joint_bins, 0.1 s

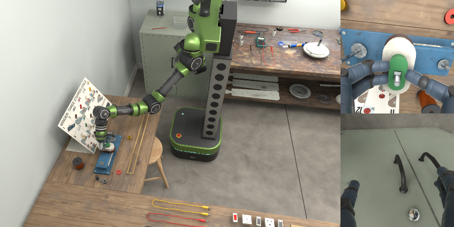R joints 53 -16 110 -38 -94 -52, 216 -530 599, 17 -37 -91, 98 12 13, 126, tips 0 -75 146, 12 74 147, -12 74 147. L joints 44 47 71 -28 -89 -140, 522 725 876, -1 -1 -100, -3 100 -1, 21, tips 0 19 128, 12 -18 130, -12 -19 130. Torso joints 458. Base. Camera -21 1511 2175, 12 -64 -76, -99 -17 -1

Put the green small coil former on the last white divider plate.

128 128 128 128 128 128 255 128 128 128 128 128 128 128 128 128 128 128 128 128 128 128 12 128 128 128 128 128 128 128 128 128 128 128 128 128
